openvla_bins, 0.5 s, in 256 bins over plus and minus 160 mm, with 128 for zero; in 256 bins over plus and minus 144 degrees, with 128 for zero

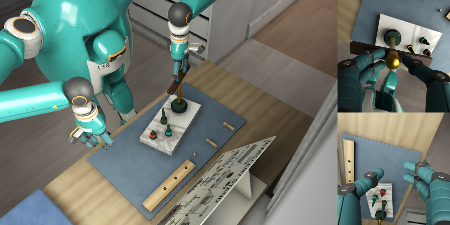R -214 98 907, 2 64 77, -89 -34 30, 32, tips 0 -25 145, 12 24 147, -12 24 146. L 39 -141 1067, 2 65 76, -28 74 -62, 29, tips 0 24 145, 12 -23 147, -12 -22 146. Base. Camera 980, -2 -63 -77

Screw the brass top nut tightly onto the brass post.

128 128 128 128 128 128 66 128 128 128 128 128 128 128 128 128 130 127 128 126 92 85 59 128 128 128 128 128 128 128 128 128 128 128 128
